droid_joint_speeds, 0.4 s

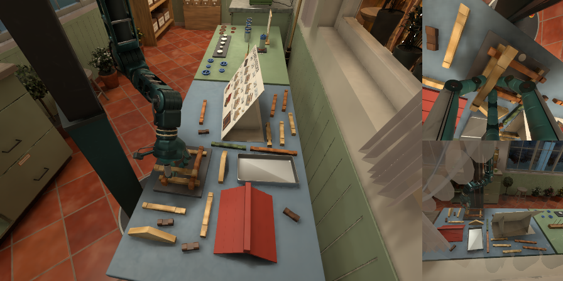R joints 89 -14 105 -25 -69 -129, 55 -246 102, 8 8 -99, 71 69 12, 21, tips 0 -22 153, 15 8 152, -15 9 152. Torso joints 813. Base. Camera -83 -674 666, 39 58 -71, 82 -58 -3

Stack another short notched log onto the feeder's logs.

[-0.03, 0.01, -0.04, -0.02, 0.02, 0.05, 0.96, 0.000, 0.000, 0.000, 0.000, 0.000, 0.000, 0.000, 0.000, 0.000, 0.000, 0.000, 0.000, 0.000]
